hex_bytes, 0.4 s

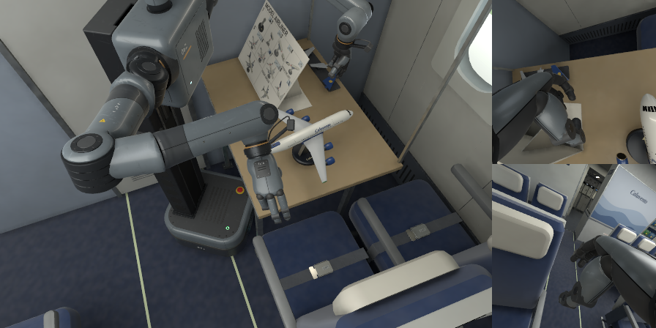R 40 753 373, 23 95 -20, 5 -21 -98, 63, tips 17 7 123, 27 86 125, 6 86 124, -13 40 67. L 270 893 955, -43 82 -39, -42 -56 -72, 20, tips 17 -21 108, 26 -72 109, 6 -44 75, -13 -41 66. Base. Camera 1939, -5 84 55, 100 6 0

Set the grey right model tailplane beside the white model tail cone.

8008008008008008005948008008008008008008008008008008008006B8391772A23933647C99800800800800800800800800800800800800800800800
